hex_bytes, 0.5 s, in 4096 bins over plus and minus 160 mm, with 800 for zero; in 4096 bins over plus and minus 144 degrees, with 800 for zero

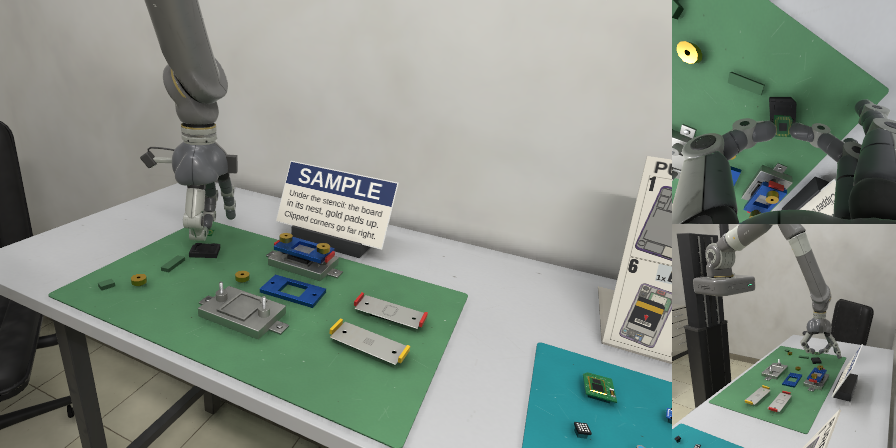R -229 385 800, 0 100 0, -1 0 100, 16, tips 0 -22 158, 30 100 173, 0 17 160, -30 100 173. Camera 1254, 2 41 91, 100 -6 0

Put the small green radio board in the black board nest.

7FD7F68D18008007E4FDD800800800800800800800800800800800800
